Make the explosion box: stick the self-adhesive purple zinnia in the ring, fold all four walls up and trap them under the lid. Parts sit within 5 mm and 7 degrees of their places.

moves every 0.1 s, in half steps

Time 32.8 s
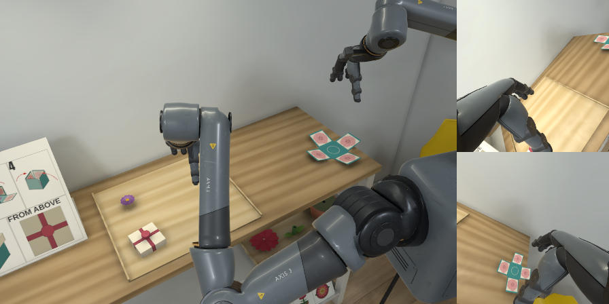C539 R568632476499600500477499597096t517487622i529606624m506607625r482607621e661604459 L464651424499600500523500403096t517513622i529394623m506393625r482393621e486663335

hold
B500500494
B501500479
R502500501 L502500501 B503500461
B504500451
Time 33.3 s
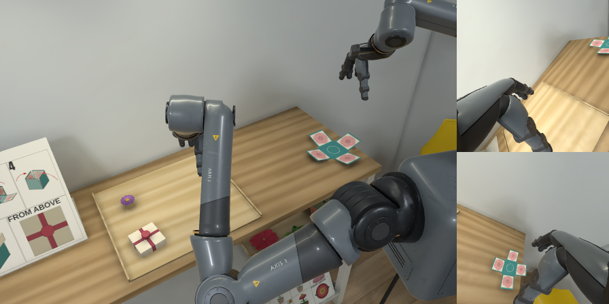C539 R576632479500600501484499599096t517487622i529606624m506607625r482607621e667604456 L469651435499600501516501401096t517513622i529394623m506393625r482393621e485663342

B503500455
B502500470
hold
R492496492 L494500493
R493498496
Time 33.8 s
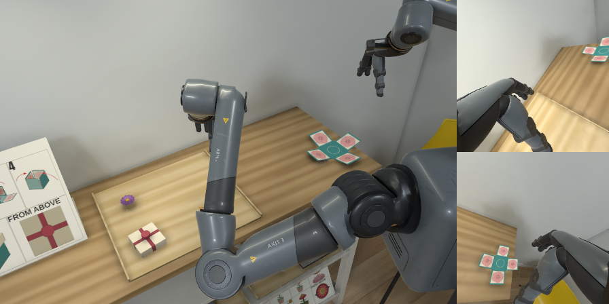C539 R586632482499600501491499600096t517487622i529606624m506607625r482607621e676604451 L476651446499600500508500400096t517513622i529394623m506393625r482393621e484663355

hold
hold
L502498501
hold
hold
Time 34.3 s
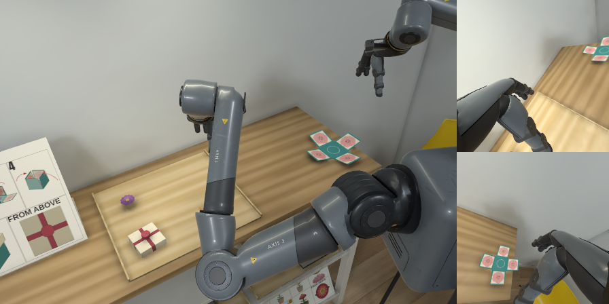C539 R585632482499600501491499600096t517487622i529606624m506607625r482607621e675604451 L475651446499600500509500400096t517513622i529394623m506393625r482393621e484663354

hold
hold
Rt502501501i500501499
Rt527518503i501510496m500506499r500502499
Rt554547493i502519490m500519496r499511496
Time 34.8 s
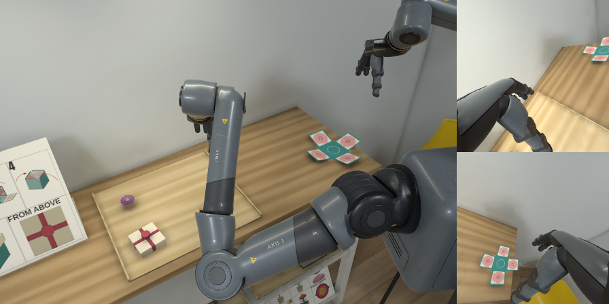C539 R586632482499600501491499600096t532495624i530611621m506610624r482608621e675604451 L475651446499600500509500400096t517513622i529394623m506393625r482393621e484663354

Rt558576474i504531478m500530490r498524488
Rt527589456i503527477m500536481r497528483
Rt492573458i502518483m500523485
Rr499512490
Rt485516492i500502498m500503496r499507494
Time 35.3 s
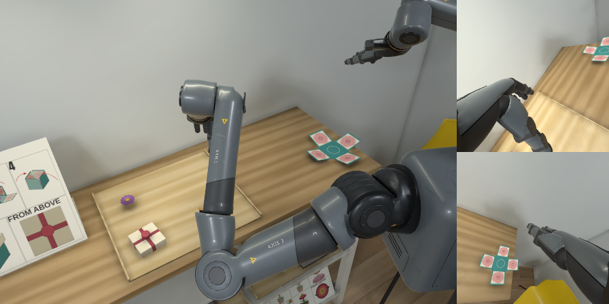C539 R586632482499600501491499600031t566598576i533642597m506648606r479639602e675604451 L475651446499600500509500400096t517513622i529394623m506393625r482393621e484663354

Rt493501504i499494506m500485510r500499501
Rt492491512i498487513m500437520r504464519
Rt484484516i497475520m500399490r508413508
Rt476482513i498479515m500412449r508403465
Rt481488508m500453444r505436440
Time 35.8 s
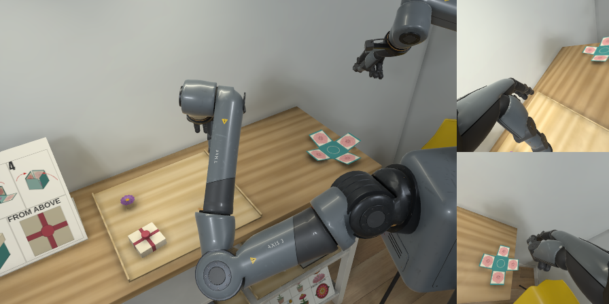C539 R586632482499600500491499600000t544583593i530618617m506542586r487543594e675604451 L475651446499600500509500400096t517513622i529394623m506393625r482393621e484663354

Rt488493502i499490505
Rt495496501i499493503
Rm500501494r500501495
Rt499499500m500501496
R497502497499500502500t499499500r500500499
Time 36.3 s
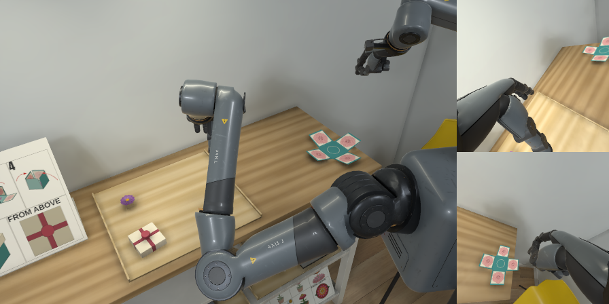C539 R585632482499600500491499600000t536578594i530610620m506540565r487538560e675604451 L475651446499600500509500400096t517513622i529394623m506393625r482393621e484663354

R490508492494498508500
R480512486489496513500e502508501
R470516481484494518500e502508501
R462520472479494524500e503514503
R454520464474496529500e504524507
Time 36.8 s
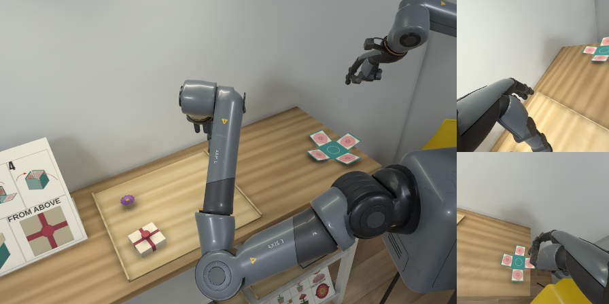C539 R577637476483598486486512598000t535577594i530610620m506540565r487538559e676607452 L475651446499600500509500400096t517513622i529394623m506393625r482393621e484663354

R448516455468496537500e506526507
R442510451459498543500e510530506
R437500448452502547500e508534506
R435486446447506552500e507532504
R436472452440510556500e511538503
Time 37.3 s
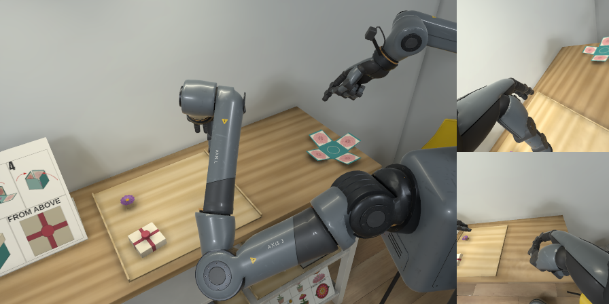C539 R559635461445568451475543587000t535577594i530610620m506540565r487538559e677615453 L475651446499600500509500400096t517513622i529394623m506393625r482393621e484663354

R441454463431516561500e511544503
R446436481423524563500e511550503
R456426505417530562500e511550501
R470422534410536562500e514552499
R485426572402542560500e516554496
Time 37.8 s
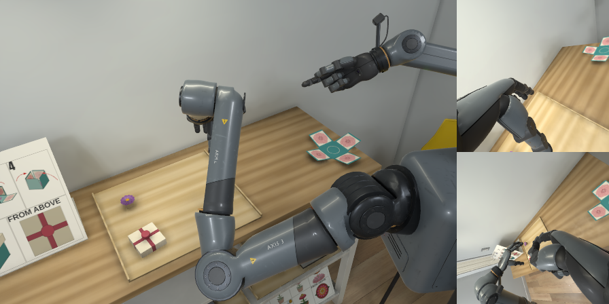C539 R546614463415483451458577547000t535577594i530610620m506540565r487538559e680627454 L475651446499600500509500400096t517513622i529394623m506393625r482393621e484663355

R502440607397548557500e515556494
R523464639392554556500e515558492
R546490658391558552500e516556490
R568514664391560550500e517552487
R587528657393560550500e521546484
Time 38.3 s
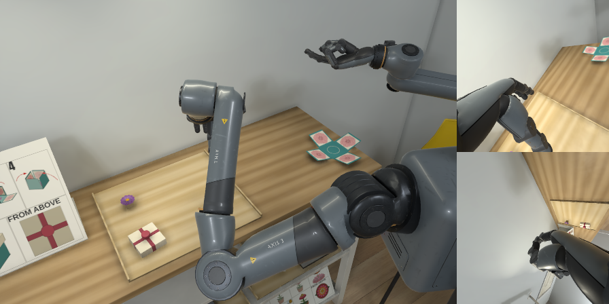C539 R558607506436435541428570497000t535577594i530610620m506540565r487538559e684640452 L475651446499600500509500400096t517513622i529394623m506393625r482393621e484663354

R601546640396560547500e519540485
R610562617402560543500e521532484
R614580593405558538500e521528484
R614596568406556536500e517526485
R610614542405554532500e516528483
